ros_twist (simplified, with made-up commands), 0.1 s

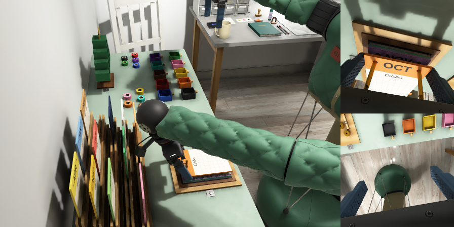R 608 -206 313, 0 0 -100, 0 -100 0, 110. L 822 201 37, -42 4 -91, -8 -100 0, 104. Camera 1006 752 684, -19 -76 -62, -97 24 1

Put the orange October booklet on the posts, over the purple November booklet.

right_twist: {linear: {x: 0.000, y: 0.000, z: 0.000}, angular: {x: 0.00, y: 0.00, z: 0.00}}
right_gripper: {position: 0.110}
left_twist: {linear: {x: -0.003, y: 0.003, z: -0.008}, angular: {x: 0.00, y: 0.00, z: 0.00}}
left_gripper: {position: 0.100}
